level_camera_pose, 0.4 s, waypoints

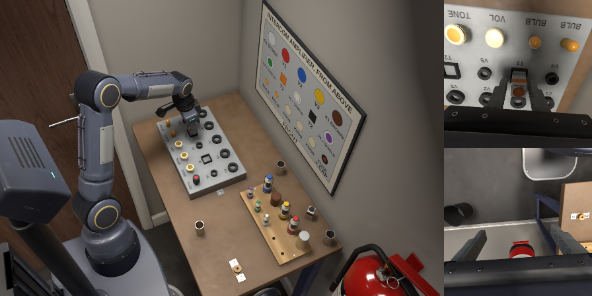R 87 1001 215, 0 100 1, -41 0 91, 110. L -108 1139 956, 13 99 6, -41 0 91, 36. Camera 1224, 0 80 60, 100 0 0
R522750304500600501459500591110 L473785489513599506459500591036

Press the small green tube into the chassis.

L473777489513599506459500591036
